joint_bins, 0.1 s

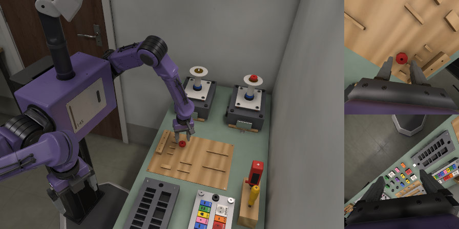R joints 159 79 48 123 64 134 -170, 368 -330 373, 0 0 -100, 29 96 0, 94. L joints 128 -11 -14 119 64 -24 80, 405 296 51, 0 0 -100, -76 -64 0, 47. Torso joints 780. Base. Camera 814 -606 1092, -35 66 -66, 88 47 1

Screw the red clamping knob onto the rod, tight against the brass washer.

128 128 128 128 128 129 128 255 124 131 130 126 128 132 125 127 128 128 128 128
